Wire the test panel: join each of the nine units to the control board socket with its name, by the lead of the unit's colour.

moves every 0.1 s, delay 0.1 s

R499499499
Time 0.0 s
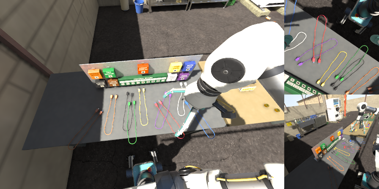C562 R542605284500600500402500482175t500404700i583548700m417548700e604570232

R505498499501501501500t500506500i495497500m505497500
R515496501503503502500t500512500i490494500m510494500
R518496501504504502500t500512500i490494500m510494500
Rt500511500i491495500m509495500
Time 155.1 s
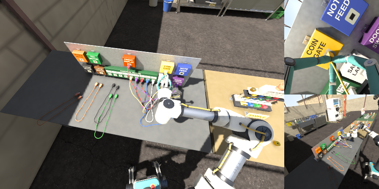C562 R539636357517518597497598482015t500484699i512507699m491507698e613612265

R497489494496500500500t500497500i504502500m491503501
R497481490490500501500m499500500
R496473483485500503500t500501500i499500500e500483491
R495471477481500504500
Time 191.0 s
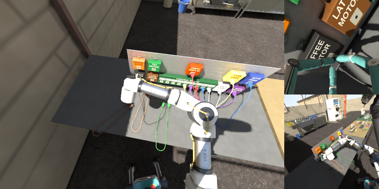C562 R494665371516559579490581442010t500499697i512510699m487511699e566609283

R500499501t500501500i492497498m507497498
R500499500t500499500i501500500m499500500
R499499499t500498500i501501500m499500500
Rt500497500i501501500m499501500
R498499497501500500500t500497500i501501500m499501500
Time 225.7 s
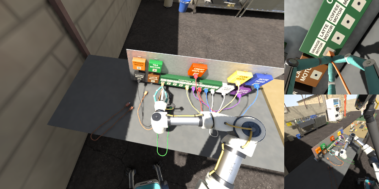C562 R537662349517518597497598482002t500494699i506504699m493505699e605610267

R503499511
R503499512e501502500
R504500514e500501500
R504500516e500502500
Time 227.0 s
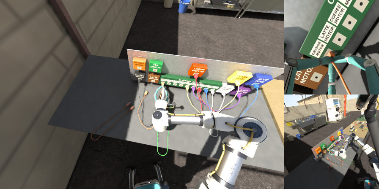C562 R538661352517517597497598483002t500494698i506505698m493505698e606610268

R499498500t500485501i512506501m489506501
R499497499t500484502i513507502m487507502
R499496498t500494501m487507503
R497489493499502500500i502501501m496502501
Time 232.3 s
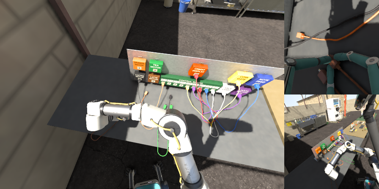C562 R481677314551571549449571451010t500493697i512505699m487504699e529599269

Ri476490490
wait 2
R499494499
R499485499
R500470499500497500500t500512496i475491489m526491489
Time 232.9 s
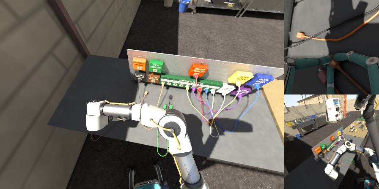C563 R481675313551571549449571451009t500494697i512505699m487505699e529598268

R502454498501493499500
R512449501502489499500
R529453507502486498500t500509497i475491490m525491490
R548466515503485498500
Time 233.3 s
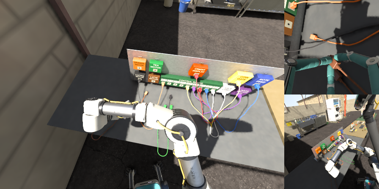C562 R484661315546569555455572447009t500495697i512505699m487505699e538589266

R561481520503484498500
R567492522503484499500m526491489e583490499
R570498523502484498500e586496496
R570499523502484498500i474492489m527492489e588504493
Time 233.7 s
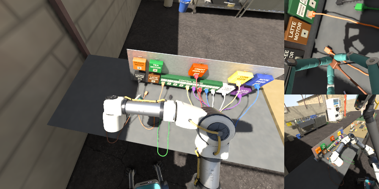C563 R504656323536567565467575442009t500495697i512505699m487505699e564584265

R570500523502484498500e592519494
R569501523503485498500e596536495
R569500523503485498500e598546490
R566500523503485498500e593554485
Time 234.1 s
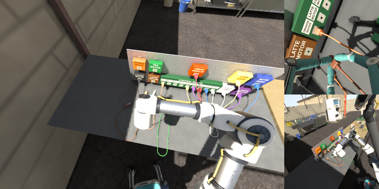C562 R527656332524564573479577439009t500495697i512506699m487506699e595593262

R563499523503486498500
R553501525503489499500t500508498i474493489m527493489
R539504528
R524505527
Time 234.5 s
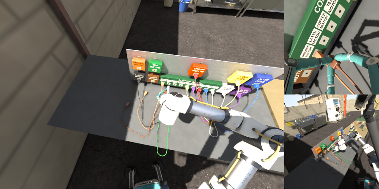C562 R544657341514562577488579439009t500495697i512506699m488506699e618607255

R512506525
R505504517
R501501509
Rt500506498i473492489m528493489
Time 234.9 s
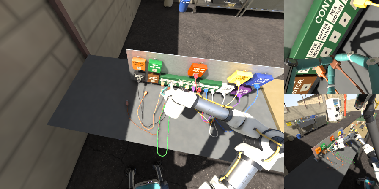C563 R548659348514562577489579439009t500495697i512506699m488506699e619609256

R499499500
hold
Ri472493489
R500499499500499499500t500505498
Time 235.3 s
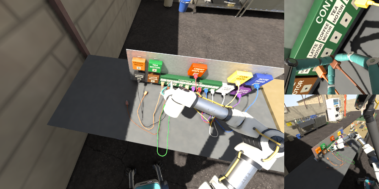C563 R548659349514562578489579440009t500495697i512506699m488507699e619609256

R500499501500499498500
R501500503500499497500m528493488
R500500505500499497500t500505499
R500500505
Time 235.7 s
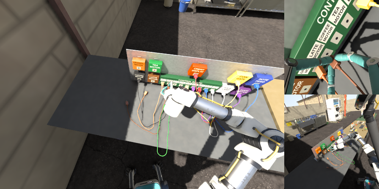C562 R548659350515561578492579439009t500495697i512507699m488507699e619609256

R500499505
R500498504m529493488
R500498504t500504498
R500498504
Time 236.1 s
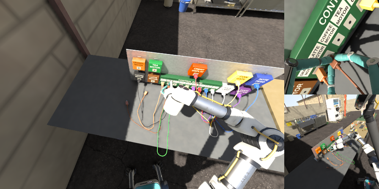C562 R548659352515561578493579439009t500495698i512507699m488507699e618610257

R501498504t500504499
R501499504i471493488
R501499504
hold
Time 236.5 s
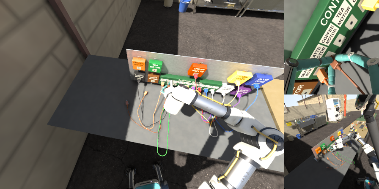C562 R549659353515561578493579439009t500496698i512508699m487508699e618610257

hold
hold
R501499504
R502499506
R502499507
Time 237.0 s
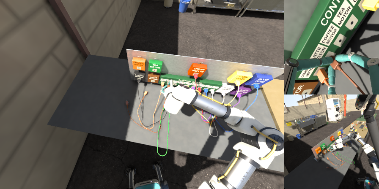C562 R549659353515561578492579439009t500496698i512508699m487508699e618610258

R502499508
hold
hold
hold
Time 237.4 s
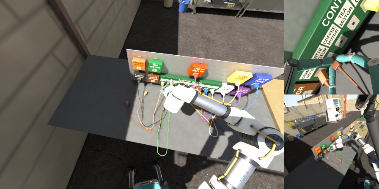C562 R549659354515562577493579439010t500498697i512510699m487510699e618610258

R501499503i478492492m522492492
R500499501i492497498m508497498
R500499500t500499500i501500500m499500500e499498500
R499499499t500498500i501500500m499501500
Rt500497500i501501500m499501500
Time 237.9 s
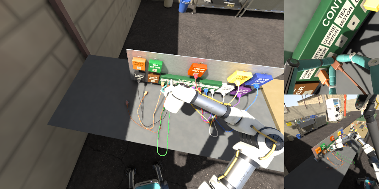C562 R549660354515561578492579439012t500498697i514511699m486511700e618610258

R499499497501500500500t500497500i501501500m499501500
R498502493505500499500t500492501i505502500m496502500
R498505488511500499500t500486502i507502500m493502500
R496508483515500499500t500487502i506501500m495501500
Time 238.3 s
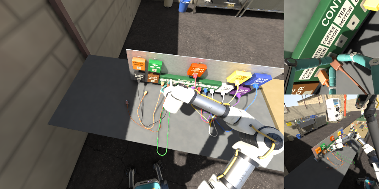C563 R548660354515559579493581441022t500491697i517513700m483513700e618611258

R496509481517500499500t500491501i502499500m498499500
R496509481516500499500i498498500m501498500
R496508483514500499500m502498500
R497504489510500499500
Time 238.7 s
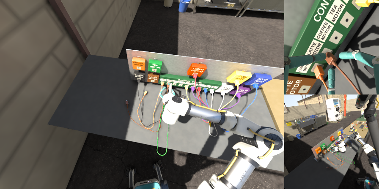C562 R548663349515543589494590457031t500479699i520512700m480511700e620614257

R498501494t500499501i499499500m501500500
hold
hold
R499499499
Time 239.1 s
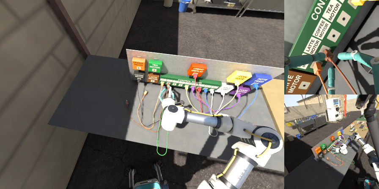C562 R547663347516537591494593463030t500478700i518511699m482511700e620614258

hold
R499500499503500500500t500506500i496497500m505497500e500501501
R499501498508501499500e498503505
R499503497513501498500t500506500i496497500m505497500
R499504497517501497500t500506500i496498500m505497500
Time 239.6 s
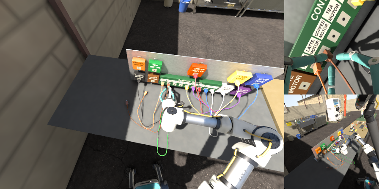C562 R547663346517531594495595470019t500484700i515508699m486508700e619614258

R499503497515500498500t500506500i496498500m505497500
R499502498t500506500i496498500m505497500
R499500499504500499500t500506500i496498500m505497500
Rt500506500i496498500m505497500
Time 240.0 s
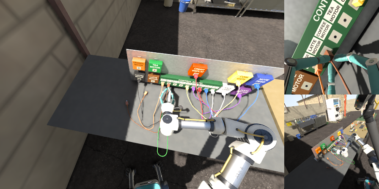C562 R548663346517518597496598482007t500491700i510506699m492505700e617616260

Rt500501499i496498500m505497499
R500499500i496498500m501499499
R500498501t500503499i499500500m503497499
R500495501t500509498i494497498m508495497
R500493501t500512496i490494495m513492494
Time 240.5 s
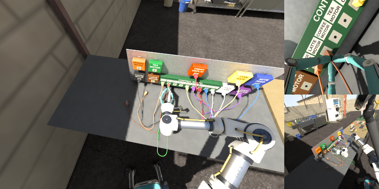C562 R548663346517518597497598482004t500492700i507505700m492505700e617616261

R500493502t500512496i488493495m514490494
R500494502t500512495i487492494m515489493
Rt500513495i486491494m517489493
Ri486491493
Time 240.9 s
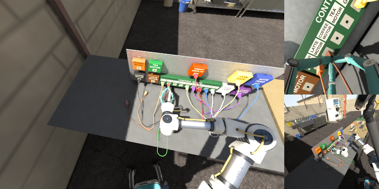C562 R548662346517518597497598482002t500494699i507505699m493506700e618616260

hold
hold
R500497504e499500500
R500496506e500500500
R501497509e500499499
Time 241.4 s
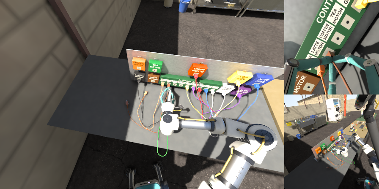C562 R548661346517518597497598482002t500495699i507504699m494506700e617615260

R502498511
R503498512
R503501513
R503502513
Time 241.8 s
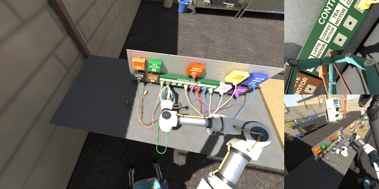C562 R547664352517518597497598482002t500496699i507504698m494506699e617618264

R504501514
R504501514
hold
hold
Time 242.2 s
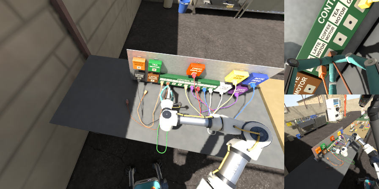C562 R548664353517518597497598482002t500496698i508504698m494506699e618619265

R503500508i485492495m515488494
R501500504t500505498i491495497m508492496
R500499501t500493500i502501500m496499499
R499499499t500485501i510506501m488504501
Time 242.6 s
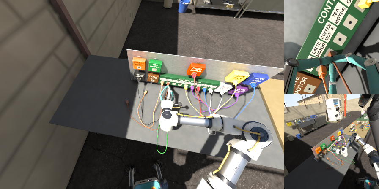C562 R548664352517518597497598482003t500494698i508504698m493506698e618618264

Rt500483501i511507501m487505501
R498496498t500488501i511507502m488506502
R497489494497502501500t500497500i504503500m496502500
R495482491494504503500i500501500
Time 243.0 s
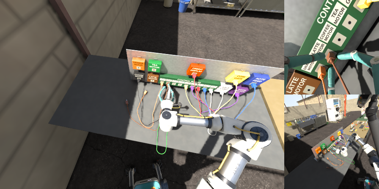C562 R547663351518519597497598482033t500477699i520511700m480511700e617618263

R488474487489506504500i499499500m502499500
R481473485485508505500
R470477487483509506500
R462485490482509506500e459479519
